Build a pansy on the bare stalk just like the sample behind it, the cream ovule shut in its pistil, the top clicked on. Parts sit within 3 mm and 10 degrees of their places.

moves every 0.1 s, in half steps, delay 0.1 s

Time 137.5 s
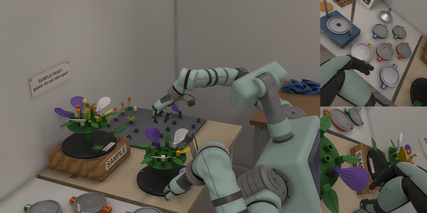C524 R497676628497598522400498495013t512521605i513558606m506536562e582648663 L509658491505548588573438529080t513510603i518411604m503411605e552681423

R526486611489568502500
R526492611489568502500
R525496613490568505500
R527502614491566507500e525492507
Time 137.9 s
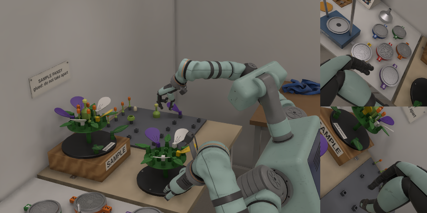C524 R503674652504599511411499545013t512521605i513558606m506536562e590646666 L509658491505548588573438529080t513510603i518411604m503411605e552681423

R528506612491566507500
R528508612493568508500
R526514611492568510500
R526518609494566511500
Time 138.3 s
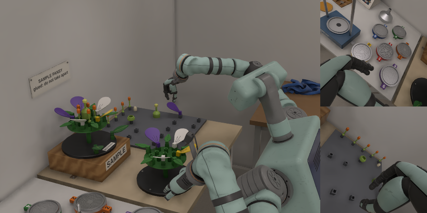C524 R508676677501600502445499583013t512521605i513558606m506536562e594646667 L509658491505548588573438529080t513510603i518411604m503411605e552681423

R529524608498566512500
R528530606500564513500
R526536603500562511500
R524546598500560511500
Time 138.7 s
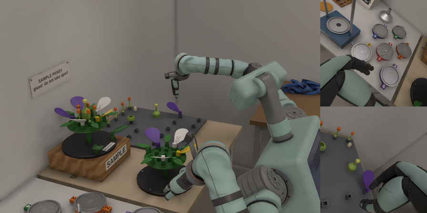C524 R514682701492600500492500600013t512521605i513558606m506536562e593649668 L509658491505548588573438529080t513510603i518411604m503411605e552681423

R522554591502558511500
R522566580505552510500
R519578566504542508500
R513576545504528506500
